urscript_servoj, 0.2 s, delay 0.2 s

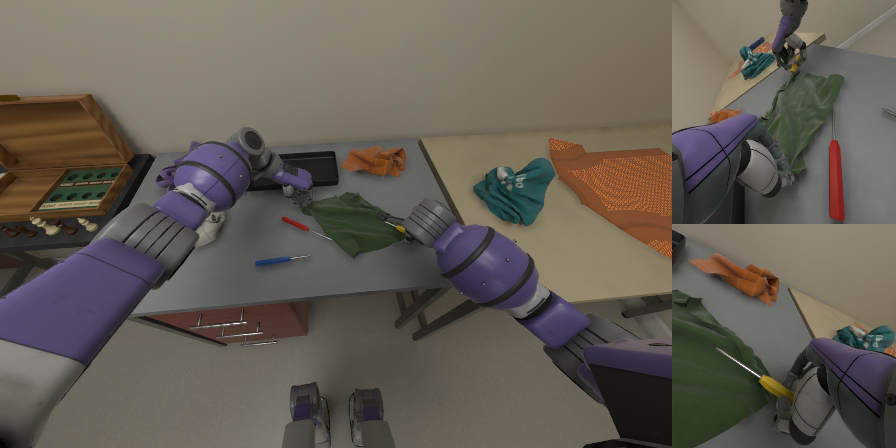R joints 35 38 -35 115 3 -91 74, 453 -237 822, 0 0 -100, 82 -57 0, 3, tips 18 33 107, 18 58 107, 6 44 63, -10 43 55. L joints 77 12 -46 44 78 -74 -75, 582 57 832, 0 0 -100, -3 100 0, 0, tips 16 -41 123, 18 -54 124, 7 -45 63, -10 -43 56. Torso joints 465. Base. Head -5 55. Camera 143 -6 1341, 57 -5 -82, -9 -100 0
servoj([0.6099, 0.6562, -0.6067, 2.0022, 0.0467, -1.5885, 1.2875]) # right
rq_move(246) # right
set_thumb([0.018, 0.033, 0.107]) # right
set_index([0.018, 0.058, 0.107]) # right
set_middle([0.006, 0.044, 0.063]) # right
set_ring([-0.010, 0.043, 0.055]) # right
servoj([1.3376, 0.2141, -0.7956, 0.7610, 1.3652, -1.2929, -1.3176]) # left
rq_move(255) # left
set_thumb([0.016, -0.041, 0.123]) # left
set_index([0.018, -0.054, 0.124]) # left
set_middle([0.007, -0.045, 0.063]) # left
set_ring([-0.010, -0.043, 0.056]) # left
set_torso([0.465])
set_base([0.000, 0.000, 0.0000])
set_head([-0.0860, 0.9583])

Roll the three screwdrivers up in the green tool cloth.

servoj([0.6386, 0.5776, -0.6558, 1.9956, -0.0113, -1.6479, 1.2965]) # right
rq_move(255) # right
set_thumb([0.018, 0.037, 0.104]) # right
set_index([0.019, 0.052, 0.105]) # right
set_middle([0.006, 0.045, 0.063]) # right
set_ring([-0.010, 0.043, 0.056]) # right
servoj([1.3427, 0.2735, -0.8130, 0.7565, 1.4197, -1.3068, -1.3655]) # left
set_thumb([0.018, -0.064, 0.112]) # left
set_index([0.020, -0.032, 0.113]) # left
set_ring([-0.010, -0.043, 0.055]) # left
set_base([0.000, -0.029, -0.0004])
